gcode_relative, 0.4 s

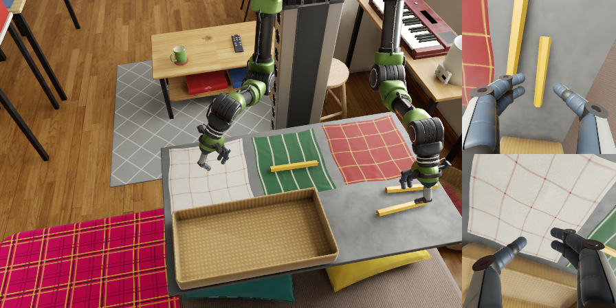R 439 -474 110, 0 1 -100, -49 87 1, 38, tips 0 -28 145, 12 26 147, -12 27 147. L 665 151 88, -1 0 -100, 100 10 -1, 44, tips 0 31 145, 12 -30 146, -12 -30 146. Base. Camera 1224 -481 1115, -63 5 -78, 15 99 -5

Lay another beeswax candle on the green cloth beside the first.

T1 G91 G1 X0.0 Y0.0 Z0.0 A0.0 B0.0 C0.0 S37.6
T2 G91 G1 X0.3 Y-0.5 Z-0.8 A0.0 B0.0 C0.0 S44.4
